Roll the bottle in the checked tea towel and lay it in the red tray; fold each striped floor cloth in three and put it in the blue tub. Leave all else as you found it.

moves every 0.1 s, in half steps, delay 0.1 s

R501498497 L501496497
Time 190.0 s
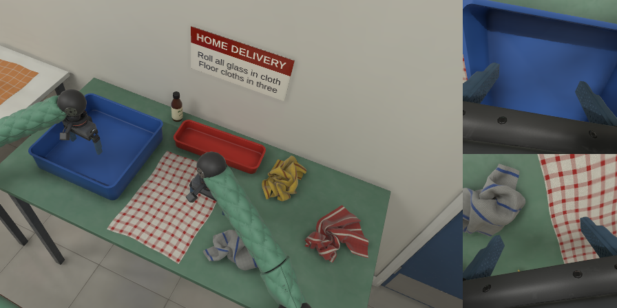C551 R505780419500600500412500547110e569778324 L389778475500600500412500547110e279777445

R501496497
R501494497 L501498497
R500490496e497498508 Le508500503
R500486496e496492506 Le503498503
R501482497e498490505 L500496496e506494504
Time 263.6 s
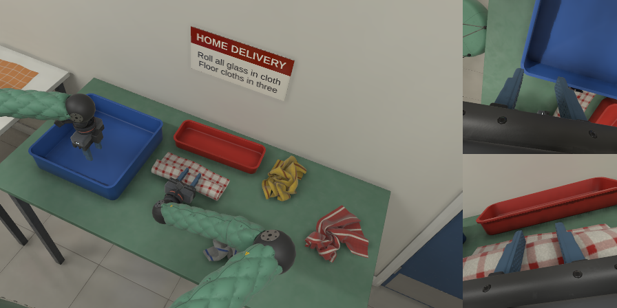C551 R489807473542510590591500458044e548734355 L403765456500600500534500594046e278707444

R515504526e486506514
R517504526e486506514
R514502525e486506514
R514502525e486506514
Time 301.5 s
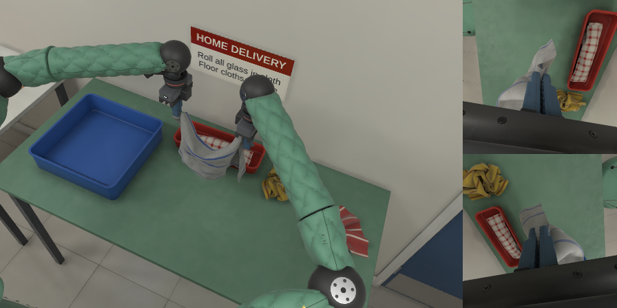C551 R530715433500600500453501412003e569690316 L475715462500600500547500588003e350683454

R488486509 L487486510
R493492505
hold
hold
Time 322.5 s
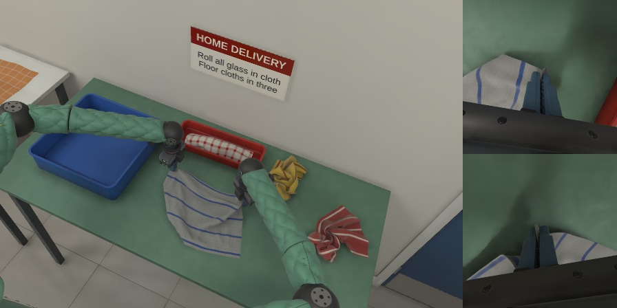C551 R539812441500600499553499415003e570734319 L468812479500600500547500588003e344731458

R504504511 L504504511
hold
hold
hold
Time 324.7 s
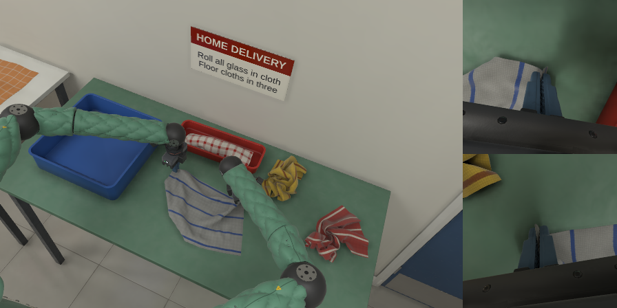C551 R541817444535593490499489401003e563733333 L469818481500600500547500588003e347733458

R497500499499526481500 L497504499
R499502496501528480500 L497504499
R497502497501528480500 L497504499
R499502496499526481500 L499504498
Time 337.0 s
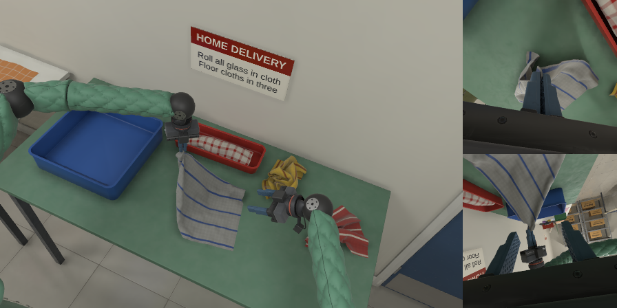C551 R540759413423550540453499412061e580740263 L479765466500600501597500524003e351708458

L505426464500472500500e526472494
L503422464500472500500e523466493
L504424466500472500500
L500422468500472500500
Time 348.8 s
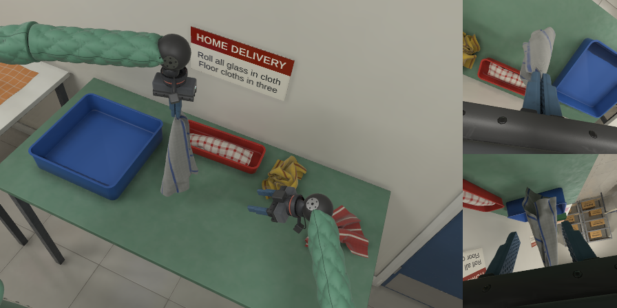C551 R540759413423550540453499412061e580740264 L477700445500600500401500514003e349653442

L495496498
hold
hold
hold
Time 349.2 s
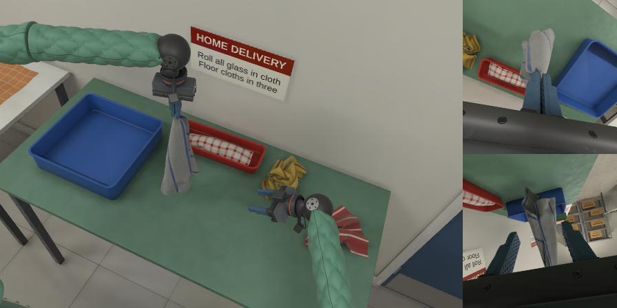C551 R540759413423550540453499412061e580740264 L477700445500600500401500514003e349653442

hold
hold
hold
hold
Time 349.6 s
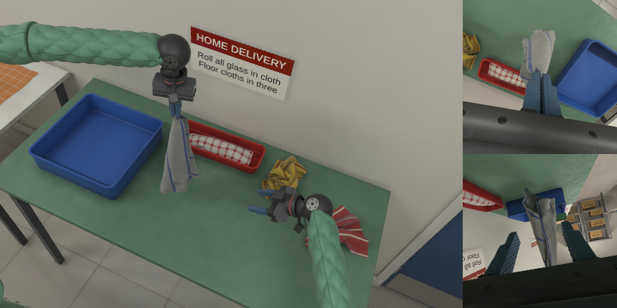C551 R540759413423550540453499412061e580740264 L477700445500600500401500514003e349653442

hold
hold
hold
R496500501 L496496500
R493504505503500501500 L496494500500502500500
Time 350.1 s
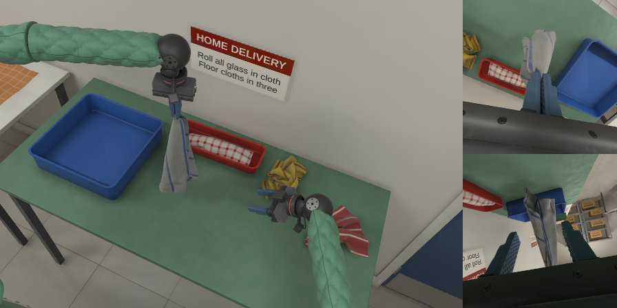C551 R540759413423550540453499412061e580740264 L477700445500600500401500514003e349653442

R489512511 L495492498500504500500
R487518516501498504500 L497490497502506499500
R483526522502498506500e496522538 L496488500501508497500
R478532526503498507500 L496486500499510498500
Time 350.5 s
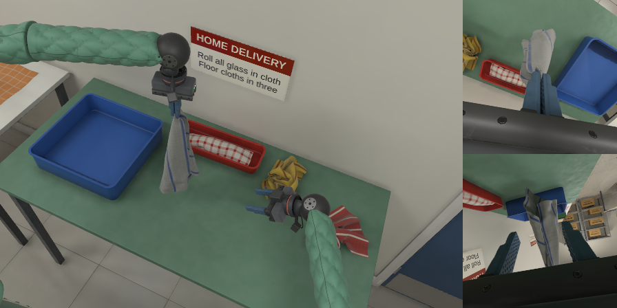C551 R538762416422548540454500411061e579743266 L476699445500600501402500517003e349653442

R474534532505496507500 L496484500500512500500
R471536535505496507500 L497482499500512500500
R468534534505498507500 L497482497500512500500e521500498
R466532535503498507500 L497482497500512500500
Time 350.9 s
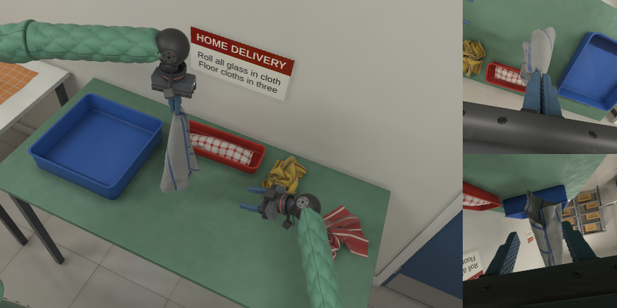C551 R533771423418542539456500410061e578748273 L476696446501600500403501526003e349653442

R468526532503498507500 L497480497500512500500
R464526534504498509500e484536553 L495480498500514500500
R463524536505498507500e484532553 L495480498500514500500
R460522535504498505500e483534554 L496480500500512500500
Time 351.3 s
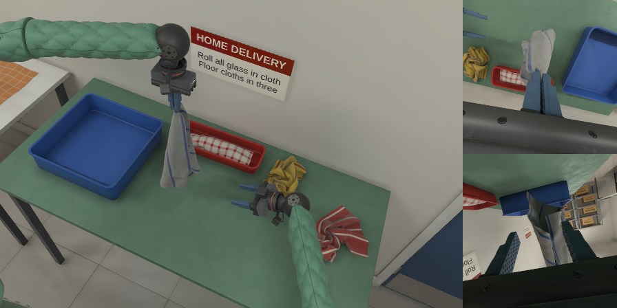C551 R526778430415536539458499409061e576755281 L476693445500600500406500535003e349652442

R458518536504498505500e480536553 L497482499500512500500
R458518536502498506500e478536554 L497482497502514499500
R456516537502498506500e478532554 L497482497502514499500
R454516535502498506500e476532554 L495480498500512500500
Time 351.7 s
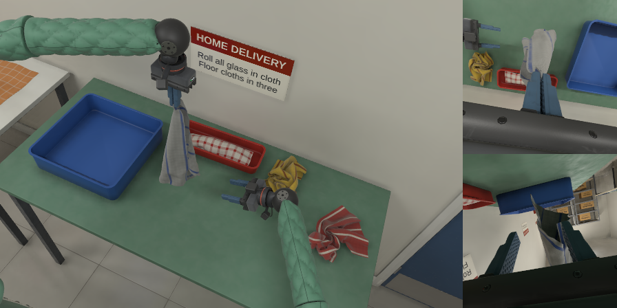C551 R518782439413532538460500408061e573761289 L476689445500600501410500544003e350652441

R456512535504498505500e477528552 L496482500500512500500
R457508532504498505500 L497484499500510500500
R465504525 L497486497500508500500
R471502518501500502500 L497488497500508500500
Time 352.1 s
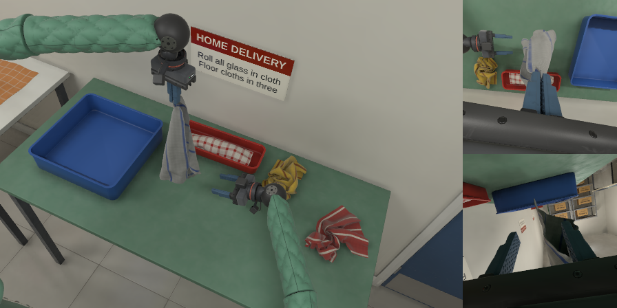C551 R509785446411527537462500408061e569766298 L476686445500600500414500551003e350651441

R479500513501500502500 L495490498
R486500508501500502500 L496492500500502500500
hold
hold
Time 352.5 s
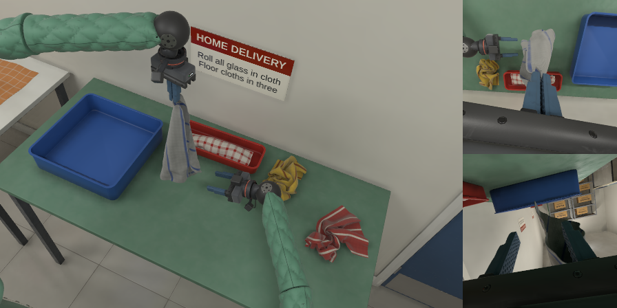C551 R506786449411526537462500408061e567768302 L476685445500600500416500554003e351651441

hold
hold
hold
hold
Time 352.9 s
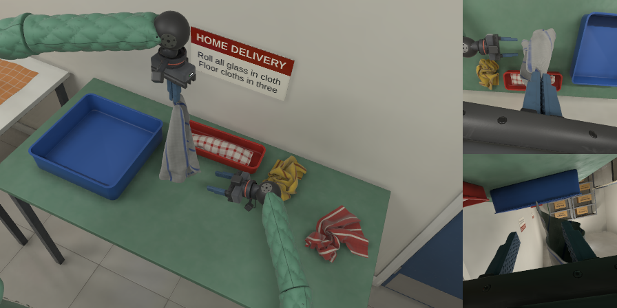C551 R506786449411526537461500408061e567769302 L476685445500600500416500554003e351651441

hold
hold
hold
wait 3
R490498502
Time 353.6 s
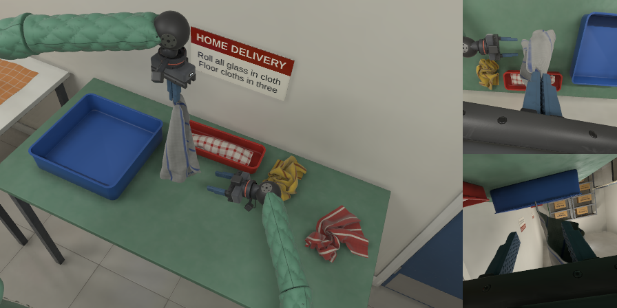C551 R506786449411526537461500408061e567769302 L476685446500600500416500554003e351651441

R483502507500500500497
R470508512
R460510518e482512537
R452510521e482510541
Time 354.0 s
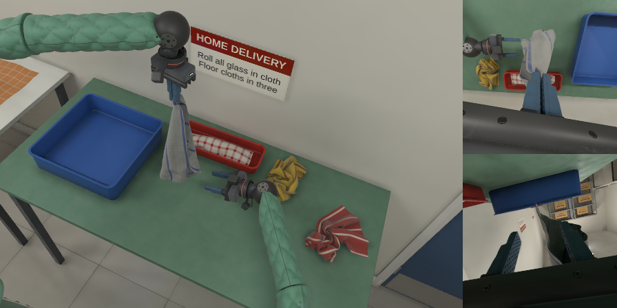C551 R502788451411526537462500408058e566770303 L476685445500600500416500554003e351651441

R452510521500500500497
R454514520
R454510520500500500493
R453510518e479514539
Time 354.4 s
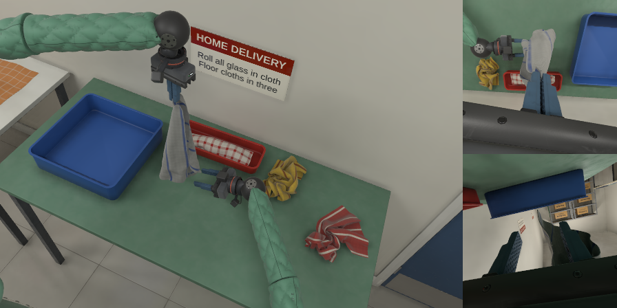C551 R492791456411526537462500408048e563772309 L476685446500600500416500554003e351651441

R453510516500502500493e480510536
R464506512e482510531
R479502506e485510523
R488498503e488510520 L497498497
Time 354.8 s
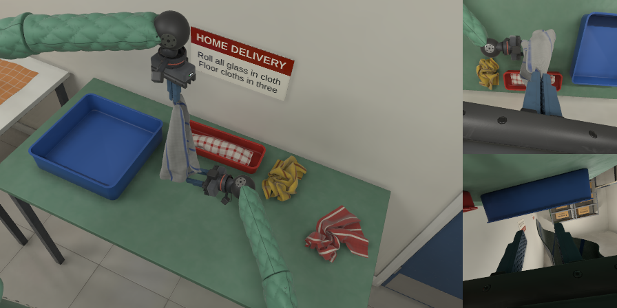C551 R485793459411525538461500408041e560773314 L476685446500600500416500554003e351651441

hold
hold
R499498498499500498493
hold
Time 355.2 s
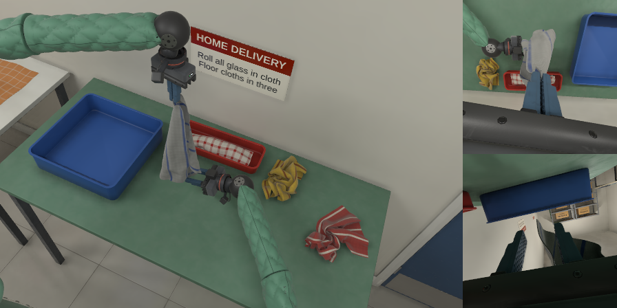C551 R484793459411526538461500408041e560774315 L476685445500600500416500554003e351651441

hold
R496496500502500499493
hold
R497496499500500500493
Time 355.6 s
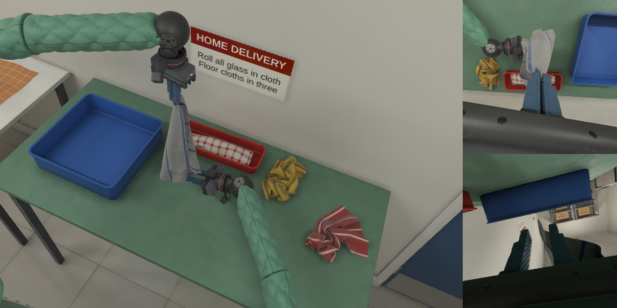C551 R484794459411526538461500408026e560774315 L476685445500600500416500554003e351651441

hold
R497498499500500500493
R497498499
R497496499500500500496
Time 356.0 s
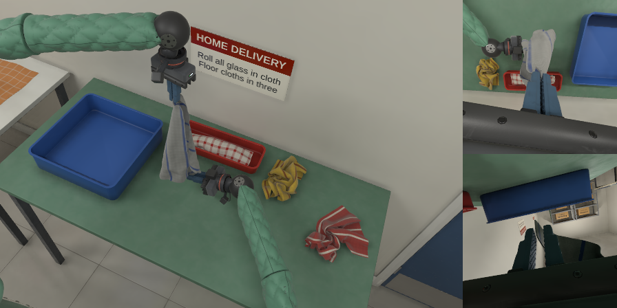C551 R484794459411526538461500408012e560774315 L476685445500600500416500554003e351651441

R497496499
R497496499500500500497
hold
R497498499500500500497
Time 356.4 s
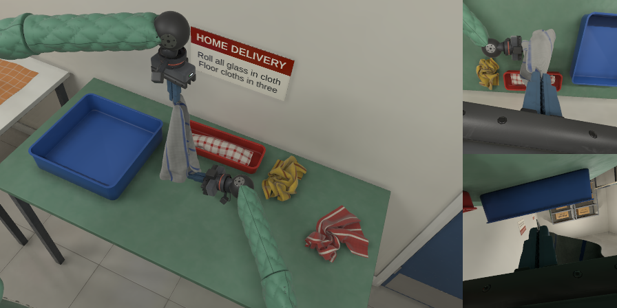C551 R484793459411526538461500408002e560774315 L476685445500600500416500554003e351651441

hold
hold
R497496499500500500504
hold
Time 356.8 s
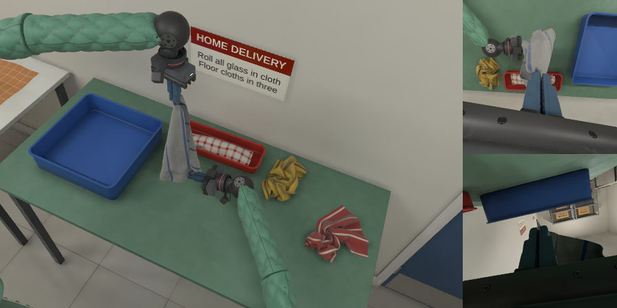C551 R484794459411526538461500408002e560774315 L476685445500600500416500554003e351651441

hold
hold
hold
hold
hold
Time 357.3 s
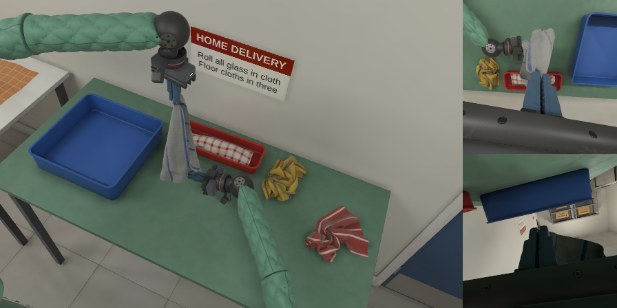C551 R484794459411525538461500408002e560774315 L476685445500600500416500554003e351651441

hold
hold
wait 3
R500496496499500498500 L495498498500504500500
R505494490499500496500 L493502498500508500500
